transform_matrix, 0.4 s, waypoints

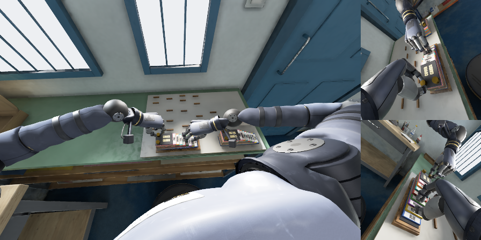R 336 -172 62, 12 32 -94, 31 89 34, 15, tips 15 32 124, 24 62 125, 6 62 125, -10 40 66, -21 39 59. L 405 -37 103, 0 0 -100, 5 100 0, 5, tips 15 -33 123, 16 -61 124, 7 -45 64, -10 -42 57, -22 -42 51. Base. Head -23 55. Camera 115 -28 598, 53 -22 -82, -39 -92 0
right matrix: -0.944 0.308 0.121 0.336 0.331 0.887 0.322 -0.172 -0.008 0.344 -0.939 0.062; gripper: 0.015; thumb: 0.015 0.032 0.124; index: 0.024 0.062 0.125; middle: 0.006 0.062 0.125; ring: -0.010 0.040 0.066; little: -0.021 0.039 0.059
left matrix: -0.999 0.050 0.003 0.405 0.050 0.999 0.001 -0.037 -0.003 0.001 -1.000 0.103; gripper: 0.005; thumb: 0.015 -0.033 0.123; index: 0.016 -0.061 0.124; middle: 0.007 -0.045 0.064; ring: -0.010 -0.042 0.057; little: -0.022 -0.042 0.051
base: 0.000 0.000 0.000
head: -0.399 0.958

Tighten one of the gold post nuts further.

right matrix: -0.944 0.311 0.113 0.336 0.331 0.890 0.314 -0.173 -0.003 0.334 -0.943 0.058; gripper: 0.017; thumb: 0.015 0.031 0.125; middle: 0.007 0.066 0.128
left matrix: -0.999 0.050 0.003 0.405 0.050 0.999 0.001 -0.037 -0.002 0.001 -1.000 0.102; gripper: 0.012; thumb: 0.016 -0.029 0.123; index: 0.016 -0.065 0.124; middle: 0.007 -0.045 0.068; ring: -0.010 -0.041 0.060; little: -0.021 -0.040 0.055
